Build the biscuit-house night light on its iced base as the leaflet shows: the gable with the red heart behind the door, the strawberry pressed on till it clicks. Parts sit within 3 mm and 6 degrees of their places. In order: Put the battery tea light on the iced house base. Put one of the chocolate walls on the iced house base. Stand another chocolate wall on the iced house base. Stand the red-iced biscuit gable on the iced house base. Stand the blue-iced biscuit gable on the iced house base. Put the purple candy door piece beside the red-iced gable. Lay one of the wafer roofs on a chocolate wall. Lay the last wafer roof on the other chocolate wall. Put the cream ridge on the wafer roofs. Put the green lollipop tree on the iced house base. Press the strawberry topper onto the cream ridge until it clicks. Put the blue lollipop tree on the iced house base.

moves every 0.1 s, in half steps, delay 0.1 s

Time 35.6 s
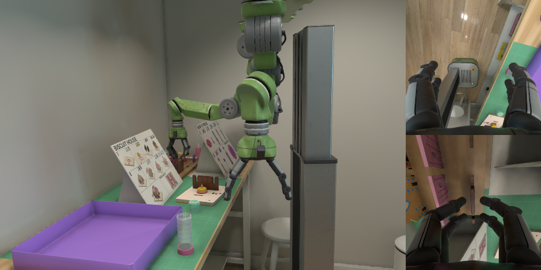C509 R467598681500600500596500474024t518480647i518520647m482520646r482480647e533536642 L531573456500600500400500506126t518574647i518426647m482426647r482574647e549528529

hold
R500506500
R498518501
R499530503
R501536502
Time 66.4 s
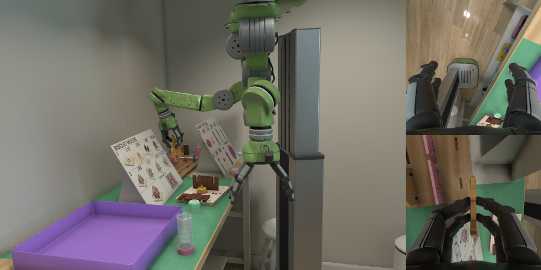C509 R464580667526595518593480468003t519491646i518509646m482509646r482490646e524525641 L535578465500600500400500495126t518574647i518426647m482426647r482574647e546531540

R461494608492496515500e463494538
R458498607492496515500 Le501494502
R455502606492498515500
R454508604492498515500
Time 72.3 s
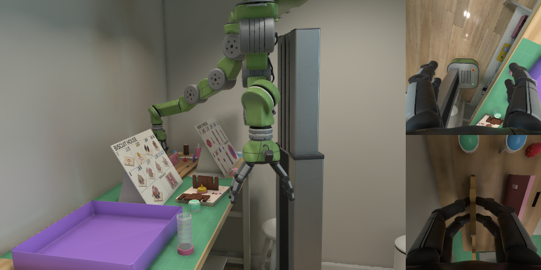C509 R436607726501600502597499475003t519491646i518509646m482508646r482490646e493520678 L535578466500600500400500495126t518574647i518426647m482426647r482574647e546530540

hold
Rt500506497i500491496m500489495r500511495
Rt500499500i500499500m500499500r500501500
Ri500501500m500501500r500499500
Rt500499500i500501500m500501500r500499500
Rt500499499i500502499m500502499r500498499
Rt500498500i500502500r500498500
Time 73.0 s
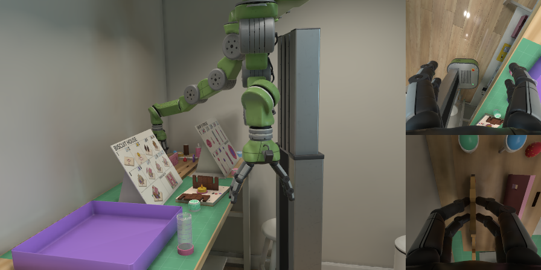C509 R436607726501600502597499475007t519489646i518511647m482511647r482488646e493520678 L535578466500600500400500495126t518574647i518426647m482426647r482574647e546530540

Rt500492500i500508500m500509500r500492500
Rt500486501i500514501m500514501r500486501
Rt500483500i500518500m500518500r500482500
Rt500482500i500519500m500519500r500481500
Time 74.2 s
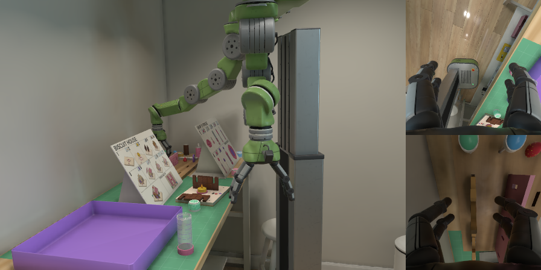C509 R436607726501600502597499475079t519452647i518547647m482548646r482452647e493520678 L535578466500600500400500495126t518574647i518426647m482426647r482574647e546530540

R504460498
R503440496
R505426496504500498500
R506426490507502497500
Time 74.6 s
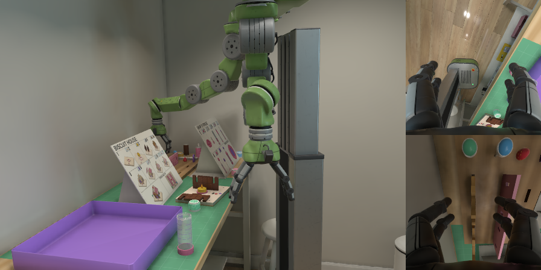C509 R436597726501600503597500475079t519452647i518547647m482548646r482452647e495520677 L535578466500600500400500495126t518574647i518426647m482426647r482574647e546530540

R517438470514504493500
R534454442523504489500
R549468417525506488500
R556478404523506489500
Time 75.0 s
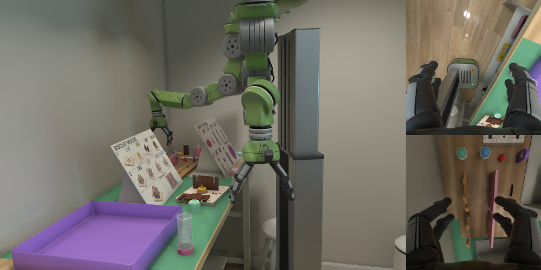C509 R441585718506599516596499473079t519452647i518548647m482548646r482452647e500522667 L535578466500600500400500495126t518574647i518426647m482426647r482574647e546530540

R560488403522504490500
R558494403519504489500
R556496404517504490500
R556500404516504492500
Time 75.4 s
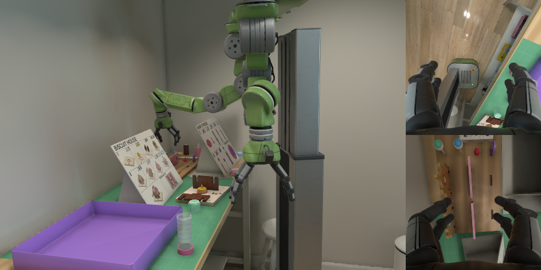C509 R453582698512594531595498469079t519452647i518548647m482548646r482452647e515529651 L536578465500600500400500495126t518574647i518426647m482426647r482574647e546530540

R556502404514504493500
R555502403514504493500
R554504401514504493500
R553506402514504493500
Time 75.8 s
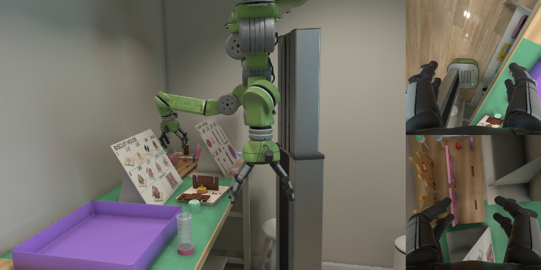C509 R464582677516589542594498467079t519452647i518548647m482548646r482452647e529531641 L536578465500600500400500495126t518574647i518426647m482426647r482574647e546530540

R548508402513504494500
R542512398511504495500
R537516396508502494500
R532518396508500494500
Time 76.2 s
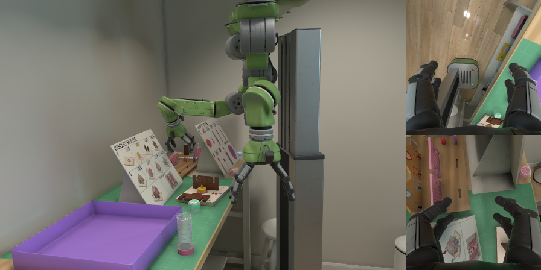C509 R474584656520584550593499464079t519452647i518548647m482548646r482452647e537530638 L536578465500600500400500495126t518574647i518426647m482426647r482574647e546530540

R525520395507500497500
R520520393505500497500
R518522394505500497500
R513522394504500498500
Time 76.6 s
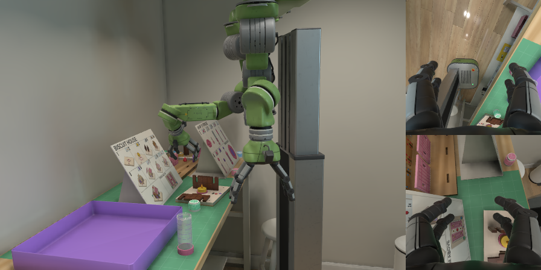C509 R479587634521581555594499465079t519452647i518548647m482548646r482452647e534529635 L536578465500600500400500495126t518574647i518426647m482426647r482574647e546530540

R511524393504500498500
R508526392504498498500
R508526392502498499500
R509526394502498499500
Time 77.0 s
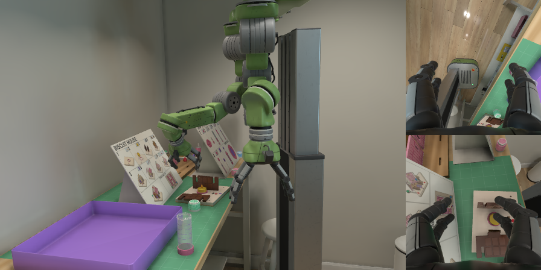C509 R480593611521578559594500466079t519452647i518548647m482548646r482452647e525528625 L536578465500600500400500495126t518574647i518426647m482426647r482574647e546530540

R509528394502498499500
R507530395502498499500
R509534403502498499500
R513542416502500499500e468486420
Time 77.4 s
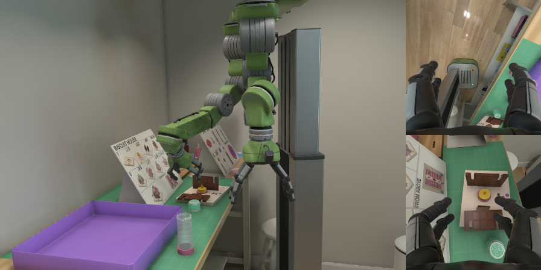C509 R482599589521575563595500468079t519452647i518548647m482548646r482452647e516529609 L536578465500600500400500495126t518574647i518426647m482426647r482574647e546530540

R513540438500500500500e473472431
R510532462498500501500
R507522483
R505508496
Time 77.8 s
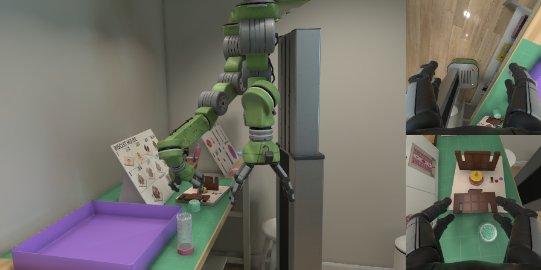C509 R484606577521573565595500468079t519452647i518548647m482548646r482452647e510526594 L535578465500600500400500495126t518574647i518426647m482426647r482574647e546531540

hold
hold
hold
hold
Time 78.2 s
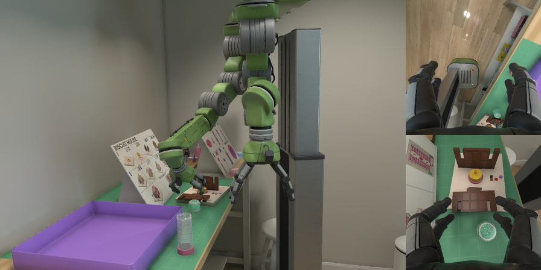C509 R484607577521574564595500468079t519452647i518548647m482548646r482452647e511527594 L536578465500600500400500495126t518574647i518426647m482426647r482574647e546530540

hold
R499500503
R500502504
hold
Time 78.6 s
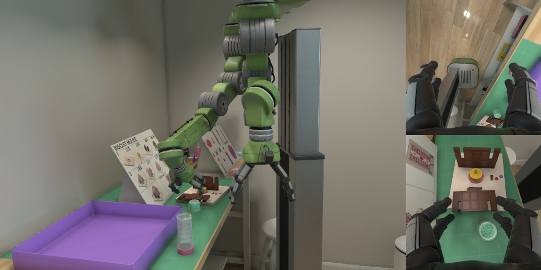C509 R484607577521574564595500468079t519452647i518548647m482548646r482452647e510527594 L535578465500600500400500495126t518574647i518426647m482426647r482574647e546531540

hold
hold
Rt500495500i500505500m500505500r500495500
Rt500489500i500511500m500511500r500489500
Rt500484500i500516500m500515500r500485500
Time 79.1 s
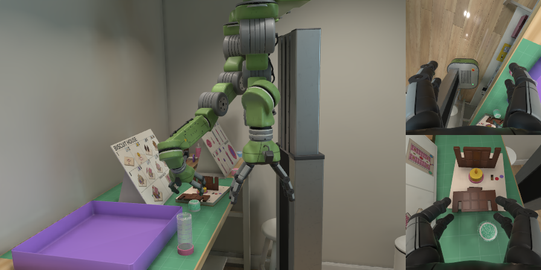C509 R484608577521574564595500468085t519449647i518550647m482550646r482450647e510527594 L536578465500600500400500495126t518574647i518426647m482426647r482574647e546531540

Rt500483500i500518500m500517500r500483500
Rt500487501i500516500m500516500r500484500
hold
Rt500494499
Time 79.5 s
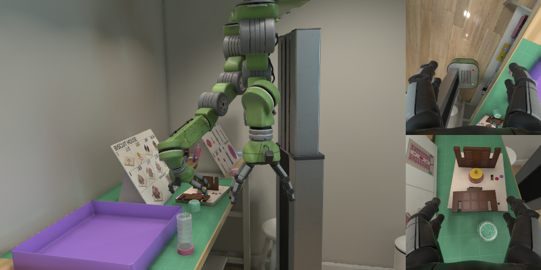C509 R484608577521574564595500468126t519429647i518572647m482572647r482428647e510527594 L535578465500600500400500495126t518574647i518426647m482426647r482574647e546531540

Rt500497499i500501500r500499500
hold
hold
R504502505
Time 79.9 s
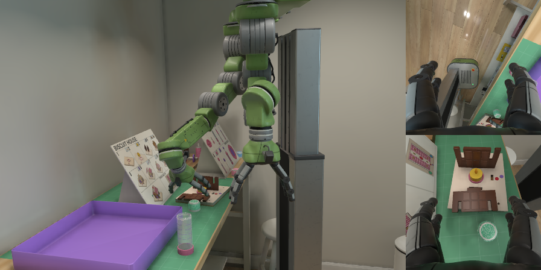C509 R484608577521574564595500468126t519426646i518574647m482574647r482426647e510527594 L536578465500600500400500495126t518574647i518426647m482426647r482574647e546531540

R508510512500498500500
R512520521
R514528529
R512530530
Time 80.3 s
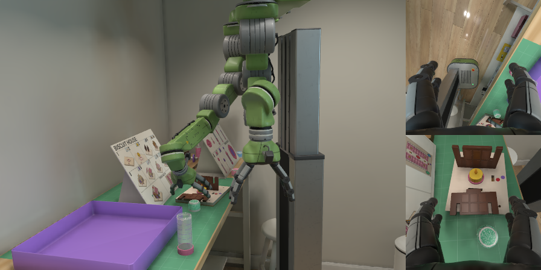C509 R485611580521574564595500469126t519426646i518574647m482574647r482426647e512529595 L535578465500600500400500495126t518574647i518426647m482426647r482574647e546531540

R509524524
R505514515
R503506507
hold
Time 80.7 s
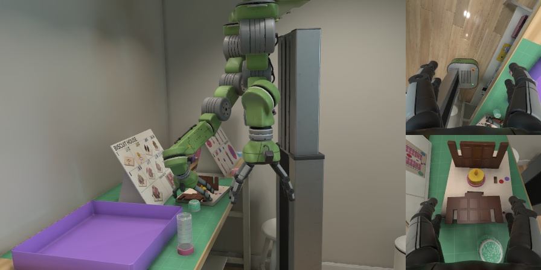C509 R487615584521574564595500469126t519426646i518574647m482574647r482426647e513533599 L536578465500600500400500495126t518574647i518426647m482426647r482574647e546531540

hold
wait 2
R501502502
hold
hold
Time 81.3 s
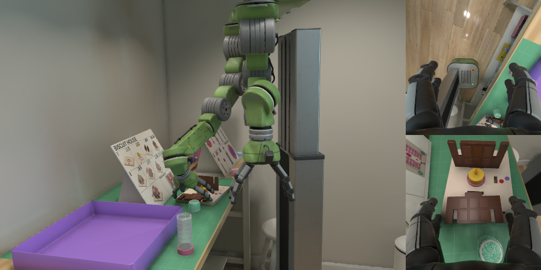C509 R487615584521574564595500469126t519426646i518574647m482574646r482426647e513533599 L536578465500600500400500495126t518574647i518426647m482426647r482574647e546531540

R504502503500500500500
hold
hold
R502504504
hold
R504504503
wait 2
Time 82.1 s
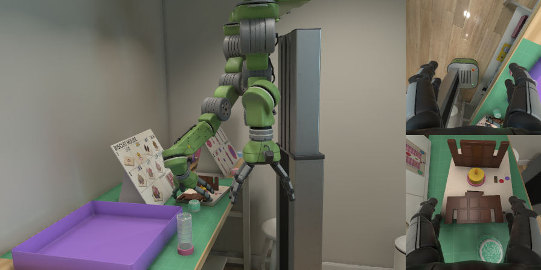C509 R487615584521574563595499469126t519426646i518574647m482574646r482426647e513533599 L536578465500600500400500495126t518574647i518426647m482426647r482574647e546531540

Rt500503500i500497500m500497500r500503500
Rt500509500i500492500m500491500r500509500
Rt500509500i500495500m500494501r500507501
Rt500504501i500494501m500490503r500509503
Rt500505502i500490503m500484505r500514504
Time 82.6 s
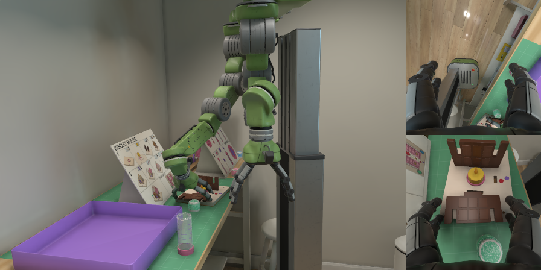C509 R487616583521574563595499469117t519435647i518567647m482573645r482429646e513533599 L536578465500600500400500495126t518574647i518426647m482426647r482574647e546531540

Rt500505502
Rm500485504
R503504505501500502500
Ri500498500
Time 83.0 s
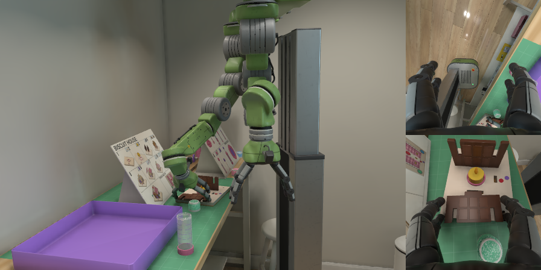C509 R486615583521575563595499469103t519439649i518558650m482570647r482431647e513533599 L536578465500600500400500495126t518574647i518426647m482426647r482574647e546531540

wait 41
R504502505
R504492505
R505482506
R504472505t500502499i500498499m500490501r500514502
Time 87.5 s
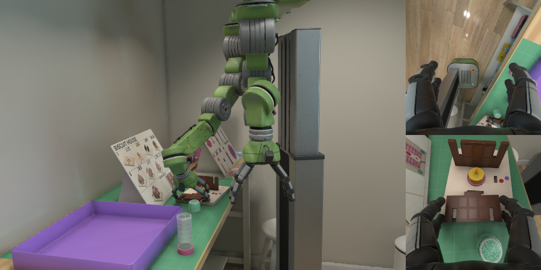C509 R486615583521575563595499469101t519440649i518556650m482564648r482432647e513532599 L535578465500600500400500495126t518574647i518426647m482426647r482574647e546531540

R504470503
R501482502
R501494502
hold
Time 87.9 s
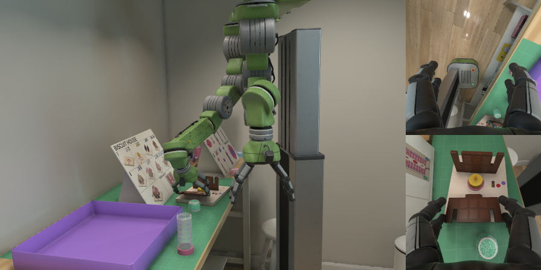C509 R487610584521575563595500469097t519442648i518554649m482566647r482434647e515531601 L536578465500600500400500495126t518574647i518426647m482426647r482574647e546530540

hold
hold
R502492504496498500500
R503482505489498501500
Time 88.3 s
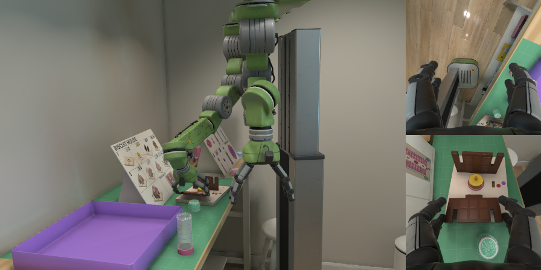C509 R487610584521574564595500469097t519442648i518554649m482566647r482434647e515531601 L535578465500600500400500495126t518574647i518426647m482426647r482574647e546531540

R501468506480494501500
R502460508473488500500
R500462509472482498500
R497468508474476492500
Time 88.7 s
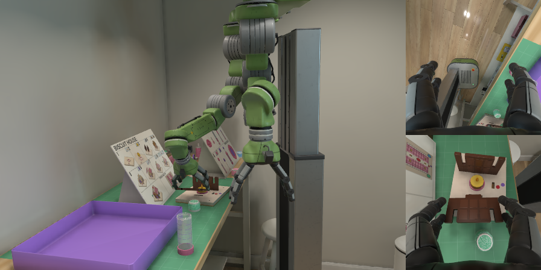C509 R486604584518583554597496474097t519442648i518554649m482566647r482434647e520530610 L535578465500600500400500495126t518574647i518426647m482426647r482574647e546530540

R496476506476472492500
R498482505478470491500
R498488505480468492500
R498490505480466492500
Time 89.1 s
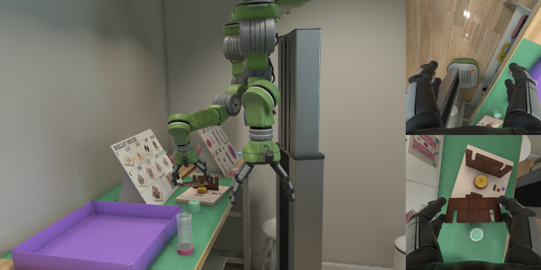C509 R486599585513591540599488495097t519442648i518554649m482566647r482434647e526530619 L536578465500600500400500495126t518574647i518426647m482426647r482574647e546531540

R498492505480466492500
R496494506483466493500
R498494505486466493500
R500496504486464493500
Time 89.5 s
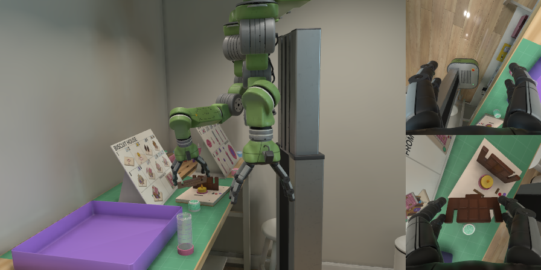C509 R485597585510595530596483523097t519442648i518554649m482566647r482434647e529530624 L536578465500600500400500495126t518574647i518426647m482426647r482574647e546531540

R500496504486464494500
R497496504488464494500
R497496504490464494500
R499498503490462494500
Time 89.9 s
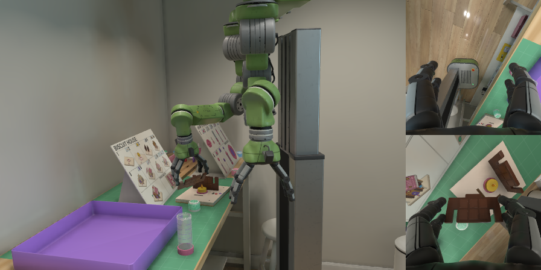C509 R484597586507597523585482549097t519442648i518554649m482566647r482434647e532530628 L536578465500600500400500495126t518574647i518426647m482426647r482574647e546531540

R501498502491462495500
R502498504493462495500
R501498502495462494500
R501500502495462494500
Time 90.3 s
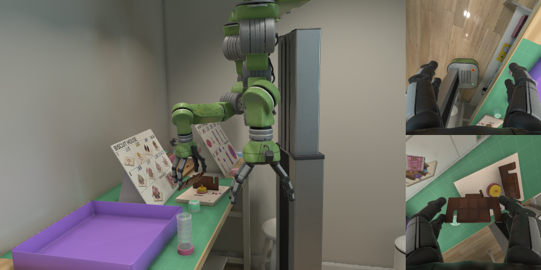C509 R484596586506598518567483572097t519442648i518554649m482566647r482434647e533530630 L536578465500600500400500495126t518574647i518426647m482426647r482574647e546531540

R501500502495462494500
R501498502495462494500
R501498502497462495500
R501500502499462494500
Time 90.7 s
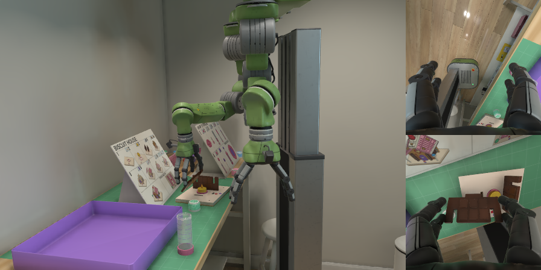C509 R484596586505598516543483589097t519442648i518554649m482566647r482434647e534529630 L536578465500600500400500495126t518574647i518426647m482426647r482574647e546531540

R500502500499462494500
R500500500498462492500
R503500501498462492500
R504502503498462492500
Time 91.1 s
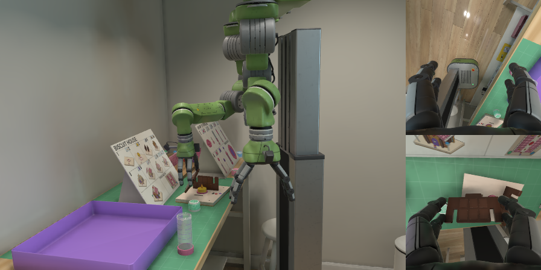C509 R484597586506598517515482597097t519442648i518554649m482566647r482434647e533527630 L536578465500600500400500495126t518574647i518426647m482426647r482574647e546531540

R506504504501462493500
R504502503501462493500e495488494
R504502503502462490500
R504502503501462488500
